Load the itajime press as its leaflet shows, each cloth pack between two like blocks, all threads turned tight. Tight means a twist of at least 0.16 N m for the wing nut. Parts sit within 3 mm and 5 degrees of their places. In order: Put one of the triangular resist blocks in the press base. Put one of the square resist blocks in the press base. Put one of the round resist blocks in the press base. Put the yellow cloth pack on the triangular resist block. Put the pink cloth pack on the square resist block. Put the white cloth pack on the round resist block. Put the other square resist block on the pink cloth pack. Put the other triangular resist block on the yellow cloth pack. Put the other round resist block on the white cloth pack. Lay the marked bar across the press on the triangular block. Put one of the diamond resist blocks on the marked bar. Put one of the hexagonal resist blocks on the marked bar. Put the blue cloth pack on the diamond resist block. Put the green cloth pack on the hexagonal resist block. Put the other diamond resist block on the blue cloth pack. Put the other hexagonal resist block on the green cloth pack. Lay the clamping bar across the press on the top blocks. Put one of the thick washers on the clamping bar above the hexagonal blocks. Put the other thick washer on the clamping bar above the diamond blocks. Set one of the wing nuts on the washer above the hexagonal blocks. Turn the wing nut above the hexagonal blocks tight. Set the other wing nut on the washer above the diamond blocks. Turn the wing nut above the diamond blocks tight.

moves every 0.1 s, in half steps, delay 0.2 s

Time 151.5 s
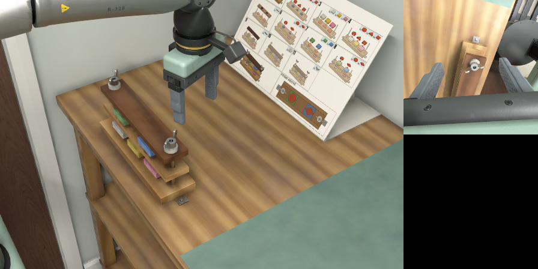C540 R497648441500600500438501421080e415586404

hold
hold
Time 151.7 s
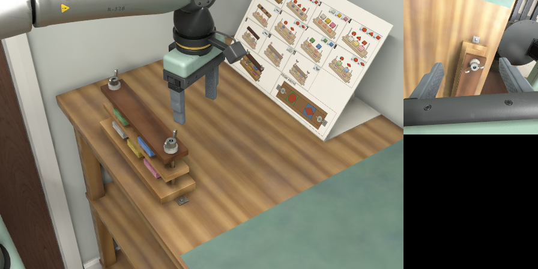C540 R497648441500600500438501421080e415586404

done
